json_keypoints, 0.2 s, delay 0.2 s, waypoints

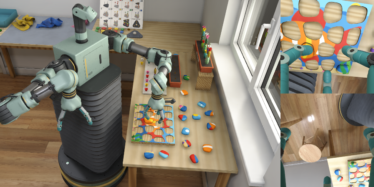R 279 -359 262, 0 0 -100, 17 99 0, 142, tips 0 -82 147, 71 41 147, -71 41 147. L 520 11 115, 0 0 -100, 92 -39 0, 63, tips 0 40 146, 35 -20 146, -34 -20 147. Base. Camera 1037 -974 1181, -42 66 -63, 83 55 2
{"right": {"points": [279.3, -359.2, 382.1, 265.5, -438.9, 262.0, 293.4, -279.2, 262.2], "thumb": [0.0, -81.8, 146.7], "index": [70.7, 40.8, 146.7], "middle": [-70.7, 40.8, 146.7]}, "left": {"points": [519.5, 11.3, 234.9, 558.0, -5.2, 115.0, 481.4, 27.3, 114.8], "thumb": [0.0, 39.8, 146.1], "index": [34.6, -19.5, 146.1], "middle": [-34.1, -19.5, 146.5]}, "base": [0.0, 0.0, 0.000]}

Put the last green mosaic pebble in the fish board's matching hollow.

{"right": {"points": [279.6, -358.9, 382.1, 266.5, -439.0, 262.2, 292.7, -279.0, 262.0]}, "left": {"points": [517.9, 145.2, 237.9, 557.4, 157.0, 117.8, 477.5, 133.4, 118.1], "thumb": [0.0, 39.9, 146.1], "index": [34.8, -19.5, 146.0], "middle": [-34.2, -19.4, 146.4]}, "base": [0.2, 0.3, 0.000]}
